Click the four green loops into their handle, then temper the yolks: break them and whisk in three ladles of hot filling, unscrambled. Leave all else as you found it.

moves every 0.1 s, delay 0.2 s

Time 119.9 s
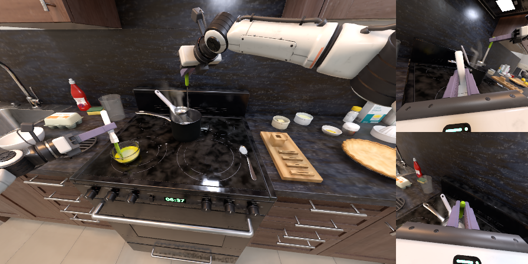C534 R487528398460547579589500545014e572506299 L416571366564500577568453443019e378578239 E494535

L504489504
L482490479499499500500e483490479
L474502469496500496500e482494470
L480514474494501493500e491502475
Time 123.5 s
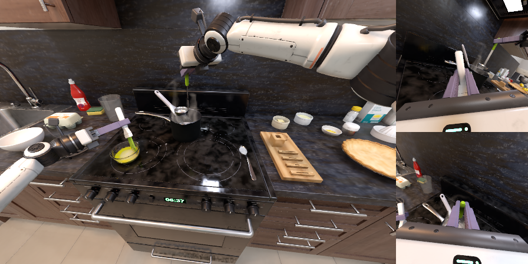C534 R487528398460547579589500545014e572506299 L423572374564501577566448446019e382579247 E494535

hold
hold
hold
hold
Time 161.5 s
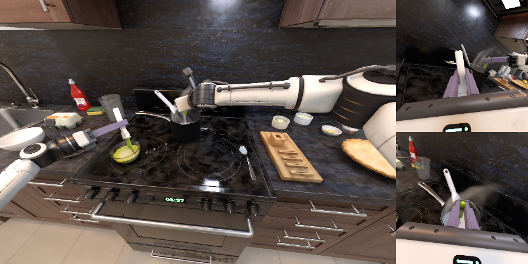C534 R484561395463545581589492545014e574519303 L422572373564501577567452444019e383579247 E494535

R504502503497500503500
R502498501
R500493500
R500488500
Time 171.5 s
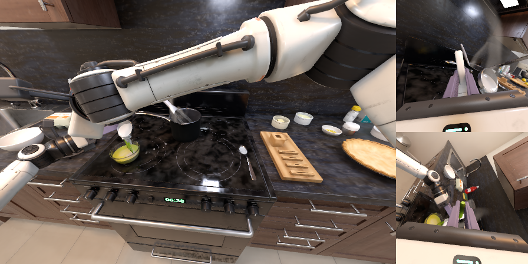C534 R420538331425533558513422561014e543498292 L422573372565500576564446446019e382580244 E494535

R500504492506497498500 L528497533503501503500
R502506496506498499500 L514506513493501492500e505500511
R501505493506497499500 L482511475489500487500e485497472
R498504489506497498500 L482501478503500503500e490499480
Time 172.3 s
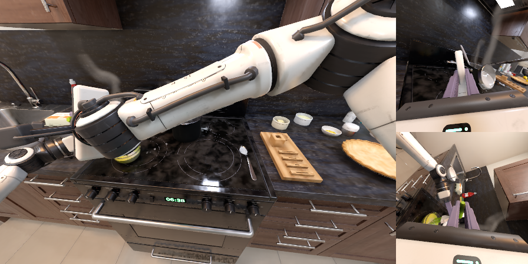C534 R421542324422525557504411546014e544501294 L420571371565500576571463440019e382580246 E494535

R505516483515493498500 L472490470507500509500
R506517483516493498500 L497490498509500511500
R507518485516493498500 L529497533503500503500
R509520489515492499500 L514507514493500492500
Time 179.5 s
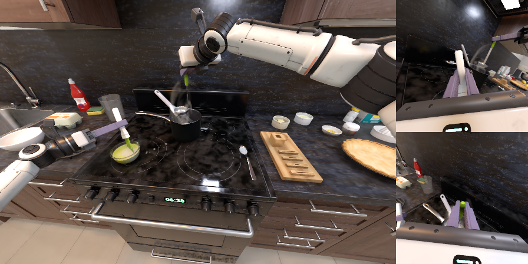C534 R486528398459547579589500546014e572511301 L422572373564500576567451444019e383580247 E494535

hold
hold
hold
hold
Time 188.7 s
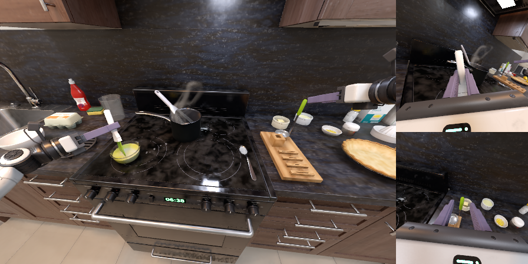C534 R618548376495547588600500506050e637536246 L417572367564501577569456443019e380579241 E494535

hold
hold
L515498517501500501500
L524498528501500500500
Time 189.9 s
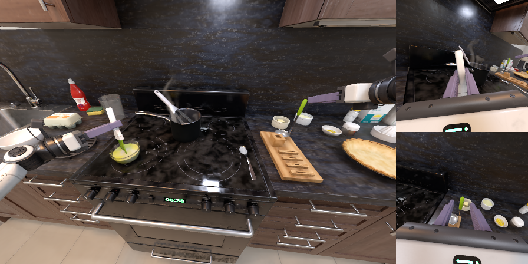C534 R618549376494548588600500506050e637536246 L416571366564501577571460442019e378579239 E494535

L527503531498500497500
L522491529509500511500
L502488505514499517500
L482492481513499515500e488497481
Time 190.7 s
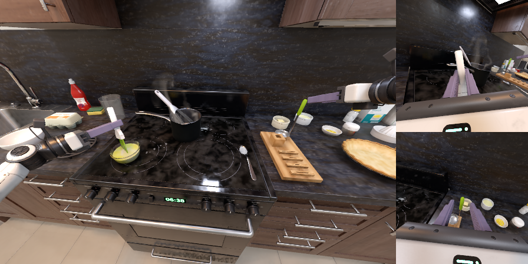C534 R618548376494547588600500506050e637536247 L416571366564501577571460442019e379578239 E494535

L522500526503500504500
L513487519516500519500
L489492489506500508500
L474503469492499491500
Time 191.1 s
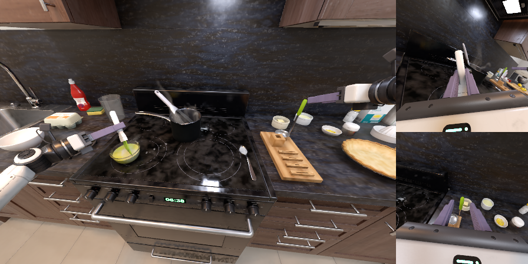C534 R618549376495548588600500506050e637536246 L422572372565500576568455442019e383580247 E494535

L499504497491500489500e497498497
L529501533498501497500e515500533
L512496515507500508500
L479495477511499513500
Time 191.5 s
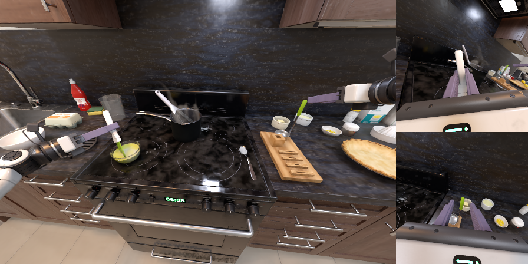C534 R618548376495547588600500506050e638537247 L420572371565500576566449444019e383579248 E494535

L482504477497500497500
L506514502484501481500
L518504520497500496500
L512488518514499517500
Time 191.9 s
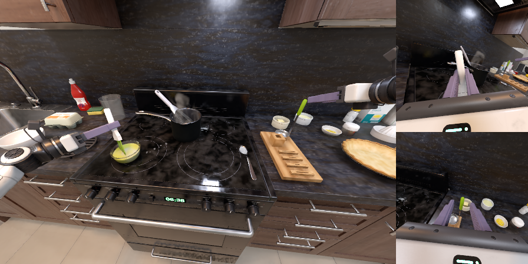C534 R618547377495547588600500506050e638537247 L418572368564501577567450444019e381580244 E494535

L489491489507499509500e492494490
L474502468492500491500e482493469
L499505497491501489500e498499498
L529502533498501497500e518504534
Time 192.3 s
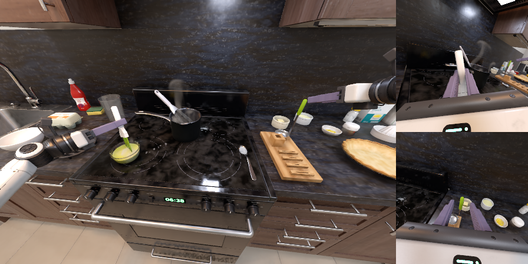C534 R618548376494547588600500506050e637536246 L420571371564501577571459442019e381579244 E494535

L512496515507500508500e507501513
L479494477511499513500
L482504477497500497500
L507514503484501481500
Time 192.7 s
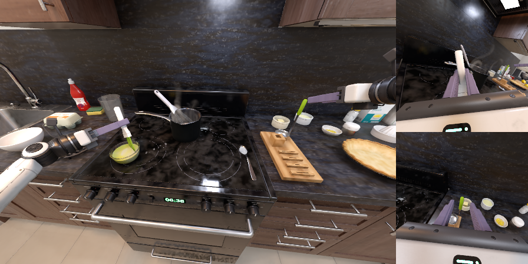C535 R618549376494548588600500506050e637536246 L420571371564500577570459442019e380579242 E494535

L518504521497500496500
L512488518515499517500
L488491489507500509500
L474502468492500491500e481493469
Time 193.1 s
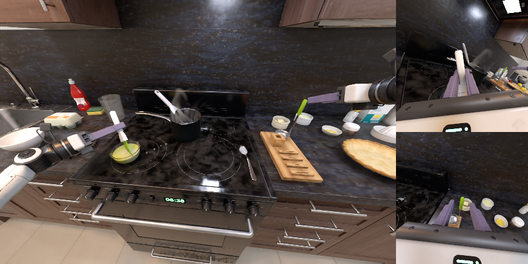C534 R618549376495548588600500506050e637536246 L422572372564500577568454443019e383580247 E494535

L499505497491500489500e496497497
L529501533498500497500e517502533
L513496515507500508500e507501513
L479494477511500514500
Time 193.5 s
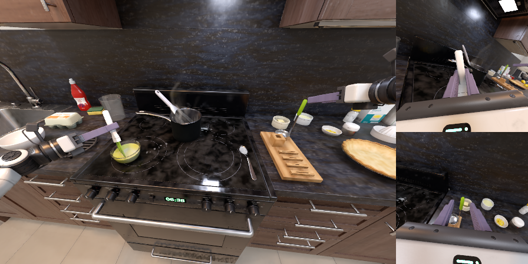C534 R618548377495547588600500506050e638537247 L418572369564500577566449445019e380579243 E494535

L481501478501500501500
L505509502489501486500
L512509511489500487500
L505503505
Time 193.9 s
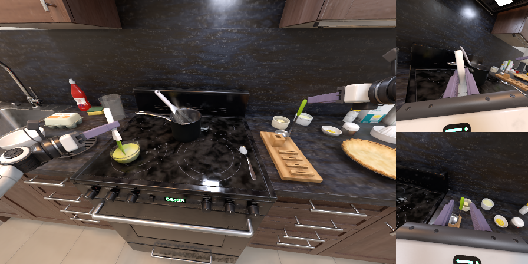C534 R618548377495547588600500506050e638537247 L418572368564500577569455443019e381579243 E494535

hold
hold
hold
hold
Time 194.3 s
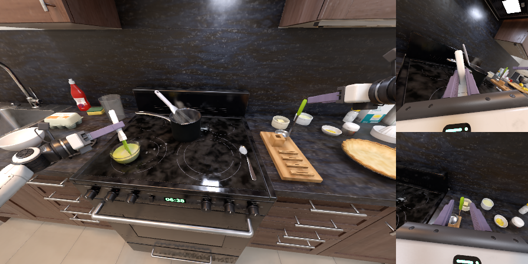C534 R618548376495547588600500506050e638536247 L420573370564500577565446446019e381579244 E494535

L500500499
hold
hold
hold
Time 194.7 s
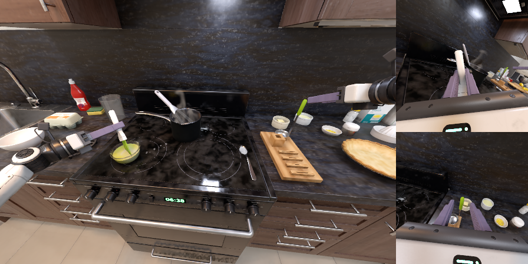C534 R618548376495547588600500506050e637536246 L420573370564500577565446446019e381579243 E494535

L505495507508501509500
L506491510513501515500
L491496490503500504500
L477503471492499490500
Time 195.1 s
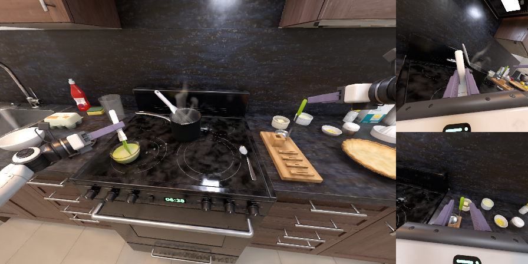C534 R618548376495547588600500506050e637536247 L421573371564500576567453443019e382580245 E494535

L501503499492500490500e498498499
L530502535496501495500
L517505519495500495500
L486507480494499494500
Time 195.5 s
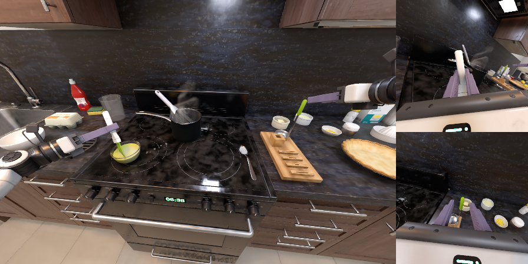C534 R618548377495547588600500506050e638537247 L418572368564500577566449445019e381579243 E494535

L472497467503500503500
L481488481513501514500
L504489508514501517500e503498509
L523495528510500511500e513501528
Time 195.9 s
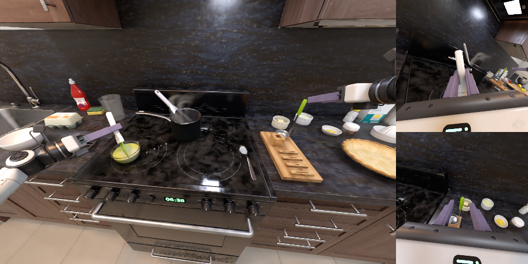C534 R618548377495547588600500506050e638536247 L416572366564501577567450445019e379579239 E494535

L526501530498499497500
L518507519487499485500
L497510494486500483500
L478509472491500489500
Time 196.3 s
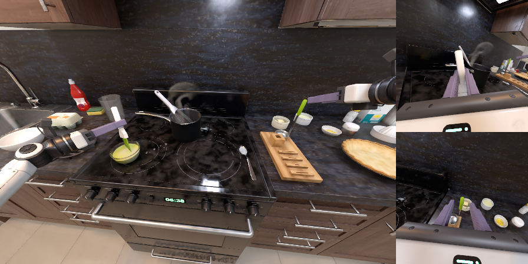C534 R618549376495547588600500506050e637536246 L423571375564500576569457442019e384579249 E494535

L473498469502500503500
L484488483512501514500
L512490516510501512500
L533497539503500503500e518501538
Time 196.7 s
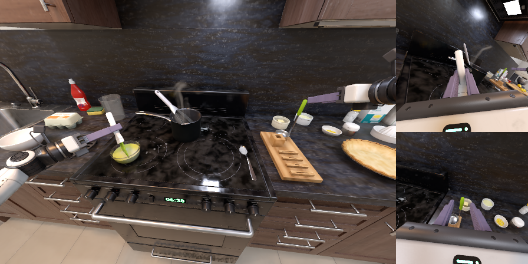C534 R618548376494547588600500506050e638536247 L416573366564501577567450445019e379579239 E494535

R500501501 L512505512493499492500
L480511474489499487500
L482501479503500503500
L504490507516501519500
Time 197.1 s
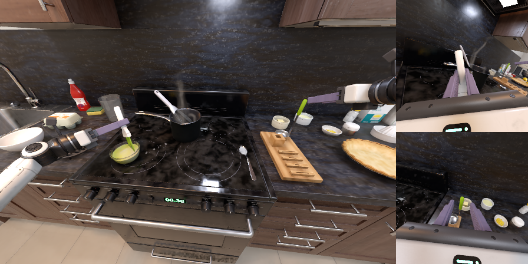C534 R618549376494548588600500506050e637536246 L420573370564501577566449446019e380579241 E494535

L518498522503500503500
L515509515485500483500
L490502488493500491500e491496488
L472491470508500509500
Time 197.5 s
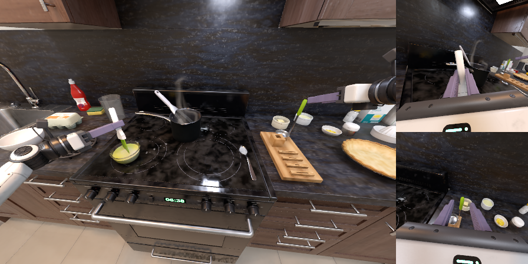C534 R618549376495548588600500506050e637536246 L422573372565501576567453443019e383580246 E494535

L497491499509500511500
L529497533502500503500
L514506513493500492500
L482511475489500487500
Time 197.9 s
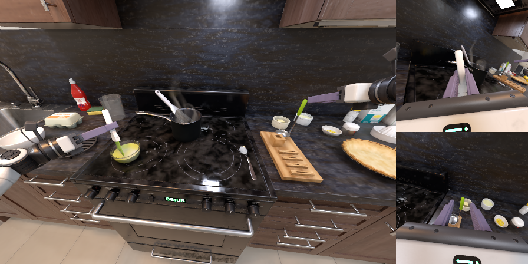C534 R618548377495547588600500506050e638536247 L418571369564501577570458442019e380579243 E494535

L482500479503500503500
L503490506516500518500e503499508
L517498521503500503500
L515509515486500483500
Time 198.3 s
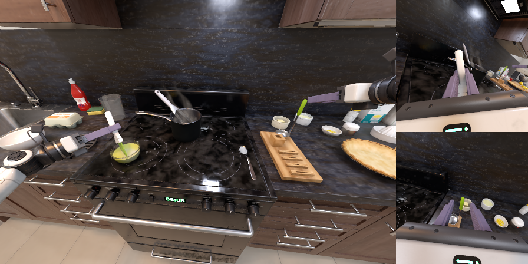C534 R618547377494547588600500506050e638536247 L418573368564500577567452444019e381580242 E494535

L490502488493500492500
L472490470508500509500
L498490498509500511500
L529498533502500503500
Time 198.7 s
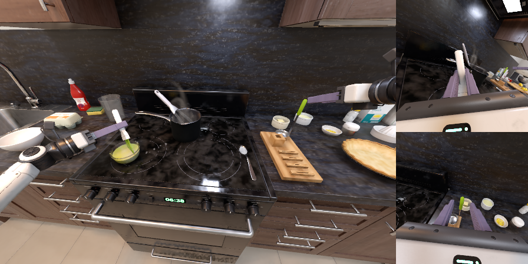C534 R618548376494547588600500506050e637536246 L418572368564501577567451444019e379579240 E494535

L513507514493500492500e505500511
L481511475489500487500
L481500478503500503500
L503490506516500519500
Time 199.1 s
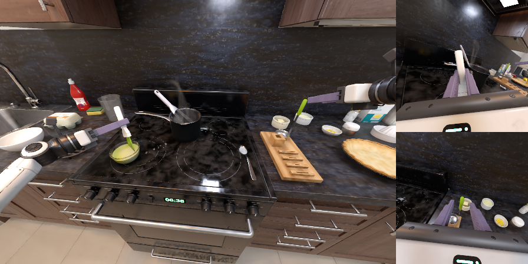C535 R618549376495548588600500506050e637536246 L422572373564501576567451444019e382579246 E494535

L518498521503500504500
L517509516486500483500
L496505495492500490500
L479495478505500506500e487495479
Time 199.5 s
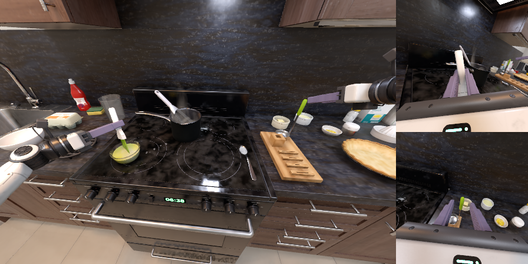C534 R618549376495548588600500506050e637536246 L422572372565501576567453443019e383580246 E494535

L483493481507500509500
hold
hold
hold
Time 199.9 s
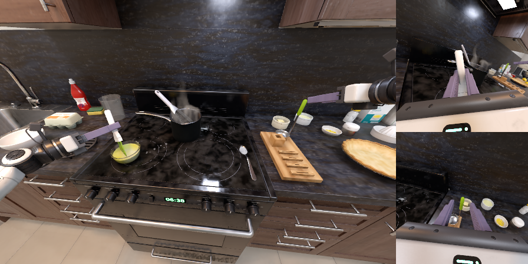C534 R618548376494547588600500506050e637536247 L417572367564501577569455443019e380579241 E494535

L499499500501500500500
hold
hold
hold
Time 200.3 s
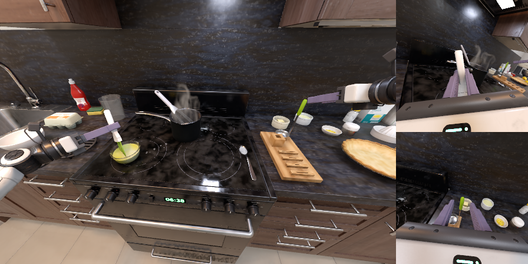C534 R618548376495547588600500506050e637536246 L417572367564500577569456442019e380579241 E494535

hold
hold
L514498517501500501500
L524497528
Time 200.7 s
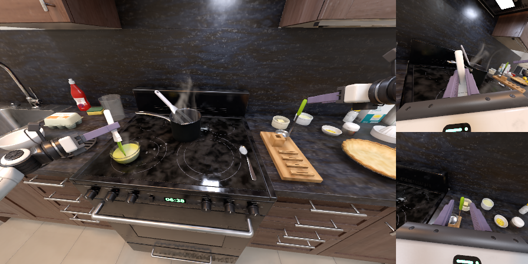C534 R618548376495547588600500506050e637536246 L417572367564500577569456442019e380579241 E494535

L504503504494500493500
L480509475489499488500
L484500482503499503500
L501488504517500520500e502499506
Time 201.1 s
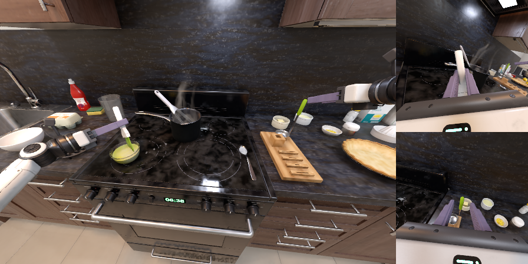C534 R618549376494548588600500506050e637536246 L419573370564500577566449445019e380580241 E494535

L498492500509501510500e497496500
L487502484493500492500e490495483
L497509493486500483500
L517511517487501484500
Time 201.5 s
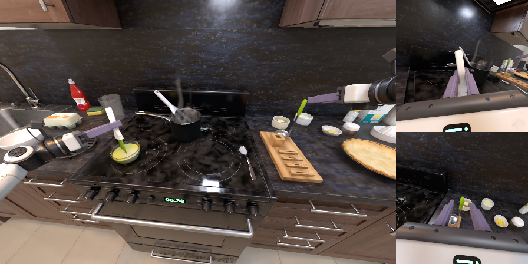C534 R618549376494548588600500506050e637536246 L416571367564500577571461441019e378578239 E494535

L527503531497500497500
L522491529509499511500
L501488505514499517500
L482493481513500516500
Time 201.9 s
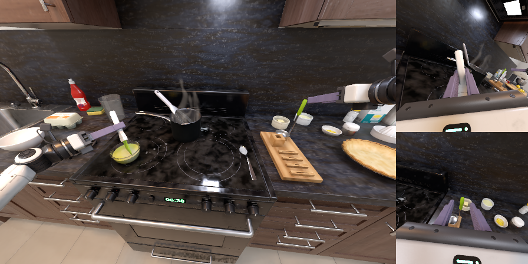C534 R618549376495548588600500506050e637536246 L422573372565500576563444446019e383580246 E494535

L474499470503500503500e483496470
L478504472491500489500
L498509494486500483500
L518511517488501486500
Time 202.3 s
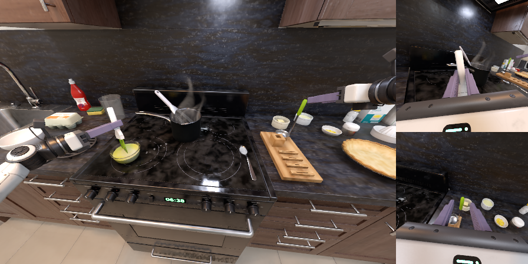C534 R618548376494547588600500506050e637536246 L416571367564500577571460442019e379578239 E494535

L522500527504500504500
L513487519517499519500
L489491489507500508500
L474502469492500491500
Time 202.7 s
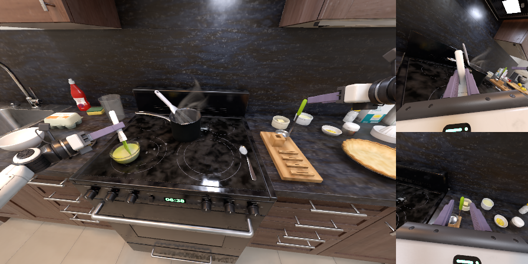C534 R618548376495548588600500506050e637536246 L422572372564499576568455442019e383580247 E494535

L499505498491500489500e497497498
L530501533497501497500
L512496514506500508500
L479495477511499513500
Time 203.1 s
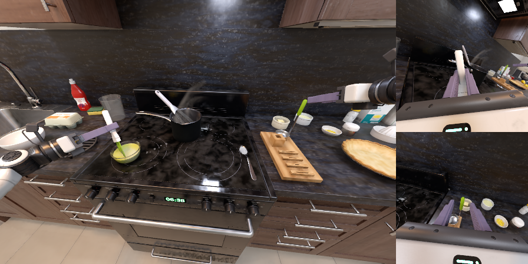C534 R618548376495547588600500506050e638537247 L420572371565499576566449444019e383579248 E494535

L482504478498500497500
L506514503485501481500
L518504520497500496500
L512488517514499517500e506497517
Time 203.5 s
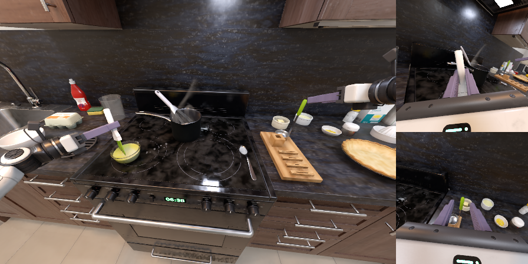C534 R618548377495547588600500506050e638537247 L418573368564500577567451444019e382580243 E494535

L489490489507500509500e491493490
L474503469492500491500
L499505498491500489500
L529501533498501497500
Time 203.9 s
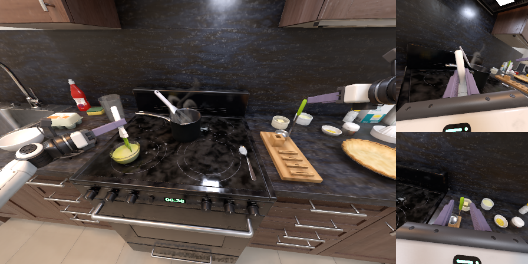C534 R618549376494547588600500506050e637536246 L419571370564500577570460441019e381579244 E494535

L512496514507500508500
L479495477511499514500
L482504478497500497500e488497480
L507513503484501481500e501499503
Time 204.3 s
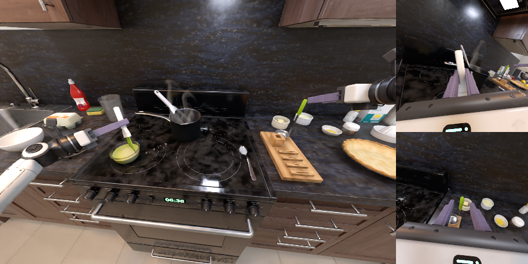C535 R618549376495548588600500506050e637536245 L422571373564500577568455442019e382580246 E494535

L518504520497500496500e509502518
L512488517514500517500
L489491489507500509500
L473502469492499491500
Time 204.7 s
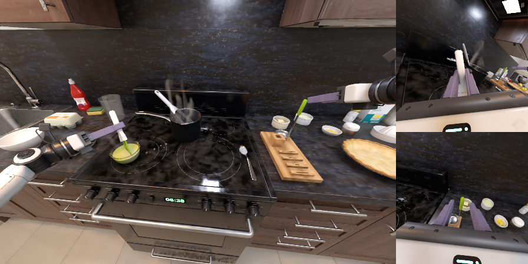C534 R618549376495548588600500506050e637536246 L421573371564500577566449444019e382580245 E494535

L499505497491500489500
L529501533498501497500
L513496515507500508500e506500514
L479494477511499514500e487497476
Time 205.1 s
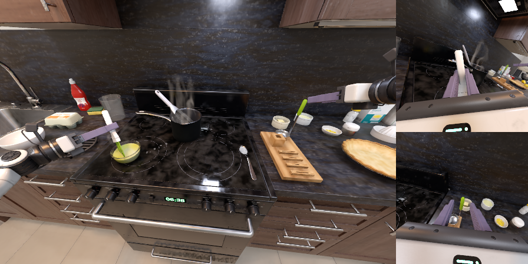C534 R618548376495547588600500506050e638536247 L420572371565500576566449444019e383580248 E494535

L481501478501500501500e490498481
L505510502489501486500
L512509512490500487500
hold
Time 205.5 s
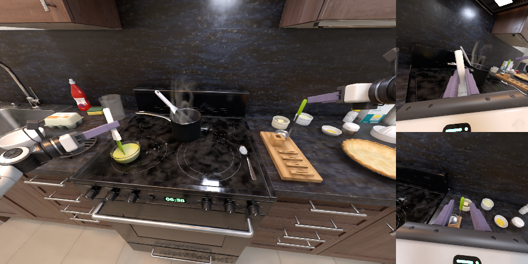C534 R618548377495547588600500506050e638537247 L418572368564500577569455443019e381579243 E494535

L499500499499500500500
hold
L500501500
hold
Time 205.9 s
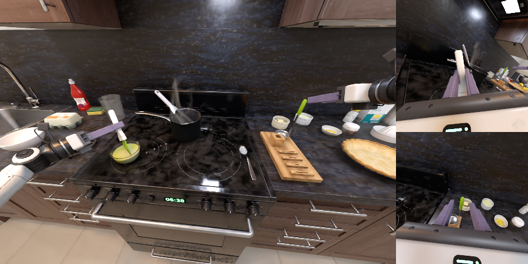C534 R618548376495547588600500506050e637536247 L420573370564500577565447446019e381579244 E494535

hold
hold
hold
hold
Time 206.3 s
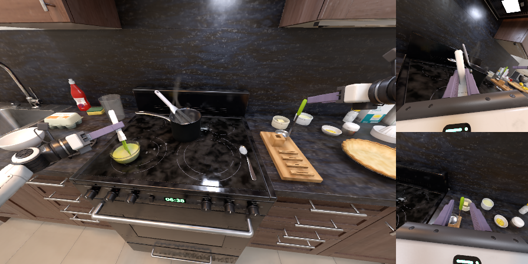C534 R618548376495547588600500506050e637536246 L419573370564500577565447446019e381579244 E494535

hold
hold
hold
hold
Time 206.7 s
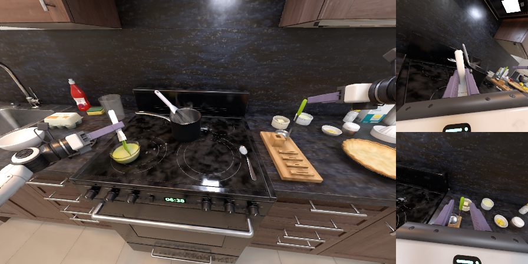C534 R618548376495547588600500506050e637536246 L419573370564500577565447446019e381579243 E494535

hold
hold
hold
hold
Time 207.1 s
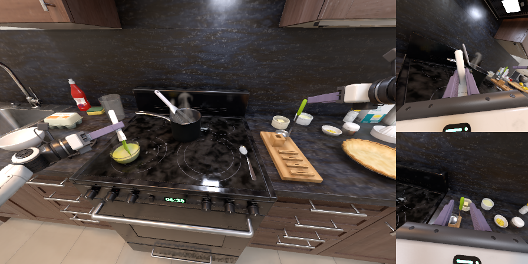C534 R618548376495547588600500506050e637536246 L419573370564500577565447446019e381579243 E494535

hold
hold
hold
hold
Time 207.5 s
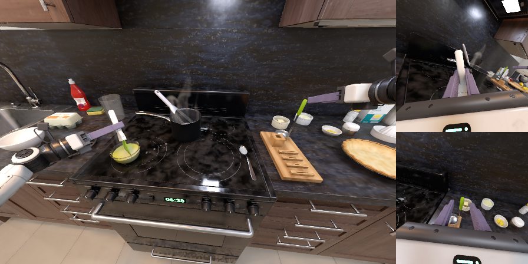C534 R618548376495547588600500506050e637536246 L419573370564500577565447446019e381579243 E494535

hold
hold
hold
L506494508507500508500
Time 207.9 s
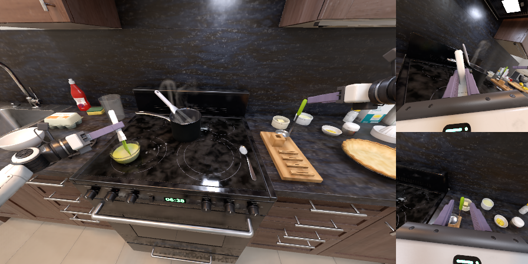C534 R618548376495547588600500506050e637536246 L419573370564500577565447446019e381579243 E494535

L508490510512500514500
L491496489503500504500
L477503471492500491500
L501503499492500490500
